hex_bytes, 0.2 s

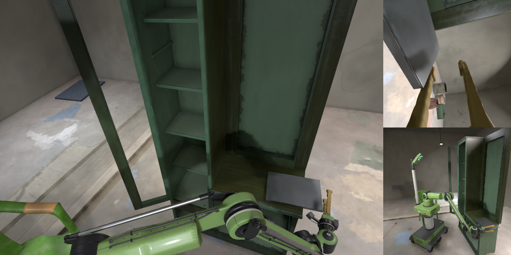R 599 1064 732, 44 6 90, 3 -100 5, 56. Camera 1639, -5 61 79, 100 9 0

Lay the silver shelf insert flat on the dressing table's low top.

8F580F89B7B38087F96AF
